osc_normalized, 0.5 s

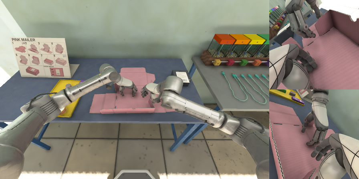R 562 -86 65, 3 2 -100, 77 64 4, 55, tips 13 14 134, 25 86 135, 6 86 135, -11 86 131. L 634 46 19, 1 0 -100, -8 100 0, 54, tips 13 -16 135, 24 -85 135, 6 -86 135, -11 -86 131. Base. Head 0 48. Camera 131 -1 631, 67 0 -74, 0 -100 0

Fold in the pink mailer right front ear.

[-0.214, 0.273, -0.139, -0.184, 0.190, 0.160, 0.00, 0.006, 0.001, 0.000, 0.000, 0.000, 0.000, 0.000, 0.000, 0.000, 0.000, 0.000, 0.000, 0.001, 0.002, -0.001, 0.000, 0.000, 0.000, 0.25, 0.000, -0.005, -0.006, 0.000, 0.000, 0.000, 0.000, 0.000, 0.000, 0.000, 0.000, 0.000, 0.000, 0.000, 0.000, 0.000, 0.000]
